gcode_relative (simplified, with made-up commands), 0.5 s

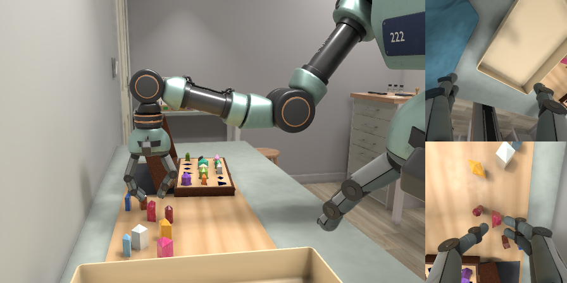R 577 -231 75, 0 0 -100, 100 -1 0, 25, tips 0 -22 145, 12 21 147, -12 21 146. L 364 282 189, 0 -26 -97, 50 -84 22, 126, tips 0 75 145, 12 -74 147, -12 -74 147. Base. Camera 566 505 348, -17 -96 -21, -99 17 0

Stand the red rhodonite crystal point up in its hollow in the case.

T1 G91 G1 X0.0 Y-0.5 Z-26.8 A0.0 B0.0 C-0.4 S25.7
